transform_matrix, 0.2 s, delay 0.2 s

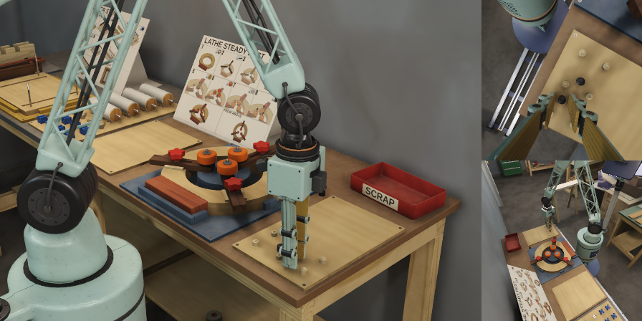R -325 -355 28, 0 0 -100, 34 -94 0, 31. Camera -1154 538 827, 67 -60 -43, -67 -74 -1
matrix: 0.940 0.341 -0.002 -0.325 0.341 -0.940 -0.001 -0.355 -0.003 0.000 -1.000 0.028; gripper: 0.031

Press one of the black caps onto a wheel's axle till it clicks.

matrix: 0.940 0.341 -0.003 -0.325 0.341 -0.940 -0.003 -0.355 -0.004 0.001 -1.000 0.028; gripper: 0.009
